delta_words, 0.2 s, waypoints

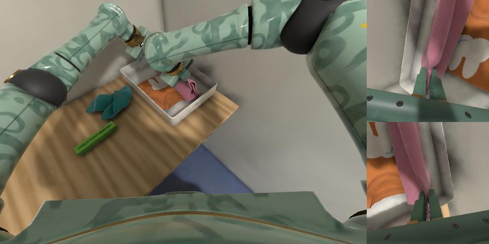R 7 362 412, 31 82 49, 60 -56 57, 7. L -124 364 547, 44 83 35, -60 56 -57, 8. Base. Camera 484, 0 87 50, 100 0 0

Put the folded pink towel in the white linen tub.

R left 7 down 6 near 7 cw 1 close 3 L left 7 down 5 near 7 tipnear 1 close 2 B500500499
